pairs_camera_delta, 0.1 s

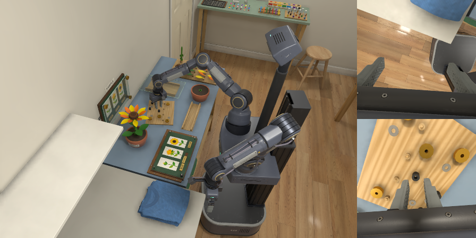R -139 -89 1848, -2 69 72, -86 36 -37, 25. L 135 346 1172, -2 69 72, 4 -72 69, 110. Base. Camera 1335, 2 -69 -72

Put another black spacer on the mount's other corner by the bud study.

R: position x=+0 y=+8 z=+9 | base forward=+0 left=+0 turn_left=+0.0
